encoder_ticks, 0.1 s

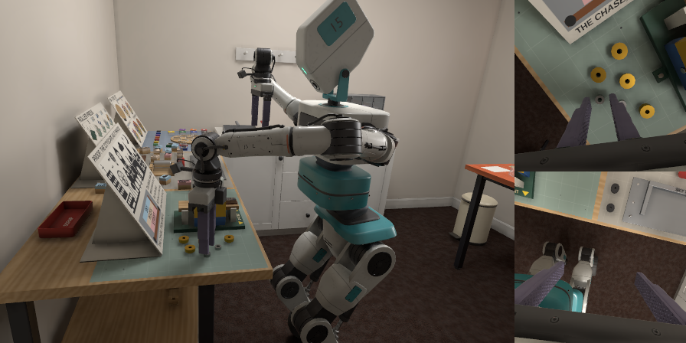R joints 138 57 -90 125 -44 106 -105, 262 -216 1082, 0 0 -100, 0 -100 0, 128. L joints 108 40 -116 78 107 -80 5, 548 281 872, 0 0 -100, -48 -88 0, 34. Torso joints 283. Base. Camera 676 1054 1327, -30 -90 -31, -95 29 5
3616,2693,1025,3474,1545,3249,858,128,3280,2504,732,2934,3261,1138,2102,34,283,0,0,2048

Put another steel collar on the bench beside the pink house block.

3616,2693,1025,3473,1545,3250,857,128,3330,2471,743,2923,3297,1090,2047,34,282,0,0,2048
